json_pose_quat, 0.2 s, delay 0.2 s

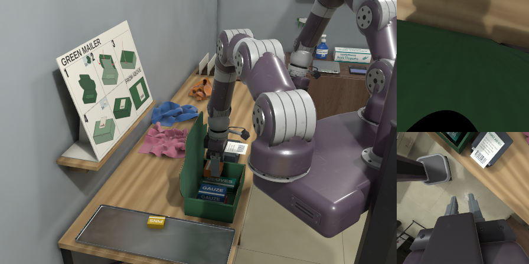R 444 -246 245, 0 26 -97, 100 0 0, 28. L 471 29 83, -1 1 -100, 65 -76 -2, 58. Base. Camera -405 717 841, 72 -50 -49, -57 -82 0
{"right": {"position": [0.444, -0.246, 0.245], "rotation": [0.093, -0.699, -0.703, -0.093], "gripper": 0.028}, "left": {"position": [0.471, 0.029, 0.083], "rotation": [0.007, -0.938, -0.347, 0.005], "gripper": 0.058}, "base": [0.000, 0.000, 0.000]}

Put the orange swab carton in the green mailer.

{"left": {"position": [0.472, 0.030, 0.054], "rotation": [0.005, -0.938, -0.346, 0.004], "gripper": 0.072}}
